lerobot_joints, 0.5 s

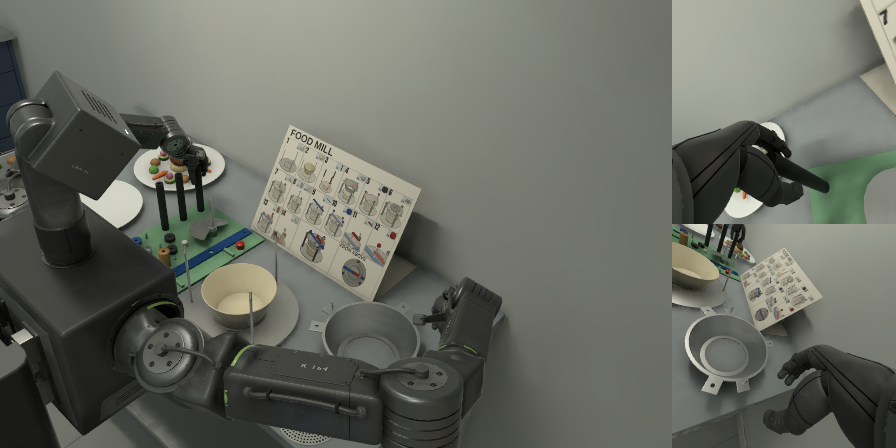R joints 119 69 -133 96 -64 39 151, 533 -339 210, 0 0 -100, 76 64 1, 40, tips 12 13 104, 20 65 105, 5 65 105, -9 34 56, -18 33 50. L joints 92 53 -122 58 82 -34 43, 639 497 119, 0 -1 -100, -90 -43 1, 32, tips 12 -17 105, 20 -61 105, 5 -61 105, -8 -33 55, -18 -33 50. Torso joints 840. Base. Camera -223 -688 1063, 62 50 -60, 66 -75 5
{"right_j1.pos": 119.1, "right_j2.pos": 69.3, "right_j3.pos": -133.1, "right_j4.pos": 96.2, "right_j5.pos": -63.8, "right_j6.pos": 38.9, "right_j7.pos": 151.4, "right_grip.pos": 49, "right_thumb_x.pos": 12.4, "right_thumb_y.pos": 13.0, "right_thumb_z.pos": 104.0, "right_index_x.pos": 19.6, "right_index_y.pos": 65.4, "right_index_z.pos": 105.0, "right_middle_x.pos": 5.2, "right_middle_y.pos": 65.4, "right_middle_z.pos": 105.1, "right_ring_x.pos": -8.6, "right_ring_y.pos": 33.7, "right_ring_z.pos": 55.6, "right_little_x.pos": -18.1, "right_little_y.pos": 32.9, "right_little_z.pos": 50.0, "left_j1.pos": 91.6, "left_j2.pos": 53.2, "left_j3.pos": -121.6, "left_j4.pos": 57.5, "left_j5.pos": 81.8, "left_j6.pos": -34.0, "left_j7.pos": 43.3, "left_grip.pos": 40, "left_thumb_x.pos": 12.3, "left_thumb_y.pos": -16.8, "left_thumb_z.pos": 104.8, "left_index_x.pos": 19.5, "left_index_y.pos": -61.3, "left_index_z.pos": 105.1, "left_middle_x.pos": 5.3, "left_middle_y.pos": -61.4, "left_middle_z.pos": 105.4, "left_ring_x.pos": -8.2, "left_ring_y.pos": -33.4, "left_ring_z.pos": 55.0, "left_little_x.pos": -18.1, "left_little_y.pos": -32.9, "left_little_z.pos": 49.7, "t1.pos": 840.3, "forward.pos": 0.0, "left.pos": 0.0, "turn_left.pos": 0.0}

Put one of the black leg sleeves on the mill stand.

{"right_j1.pos": 119.0, "right_j2.pos": 69.3, "right_j3.pos": -133.1, "right_j4.pos": 96.2, "right_j5.pos": -63.8, "right_j6.pos": 38.9, "right_j7.pos": 151.4, "right_grip.pos": 50, "right_thumb_x.pos": 12.5, "right_thumb_y.pos": 13.1, "right_thumb_z.pos": 104.1, "right_index_x.pos": 19.8, "right_index_y.pos": 66.1, "right_index_z.pos": 105.1, "right_middle_x.pos": 4.8, "right_middle_y.pos": 65.8, "right_middle_z.pos": 104.9, "right_ring_x.pos": -8.6, "right_ring_y.pos": 33.7, "right_ring_z.pos": 55.7, "right_little_x.pos": -17.5, "right_little_y.pos": 32.9, "right_little_z.pos": 49.2, "left_j1.pos": 91.7, "left_j2.pos": 53.2, "left_j3.pos": -121.6, "left_j4.pos": 57.5, "left_j5.pos": 81.8, "left_j6.pos": -34.0, "left_j7.pos": 43.3, "left_grip.pos": 15, "left_thumb_x.pos": 12.4, "left_thumb_y.pos": -28.2, "left_thumb_z.pos": 104.8, "left_index_x.pos": 19.5, "left_index_y.pos": -53.2, "left_index_z.pos": 105.2, "left_middle_x.pos": 5.3, "left_middle_y.pos": -51.3, "left_middle_z.pos": 105.4, "left_ring_x.pos": -8.3, "left_ring_y.pos": -33.4, "left_ring_z.pos": 54.9, "left_little_x.pos": -17.5, "left_little_y.pos": -32.4, "left_little_z.pos": 50.5, "t1.pos": 840.3, "forward.pos": -0.1, "left.pos": -0.1, "turn_left.pos": 0.0}
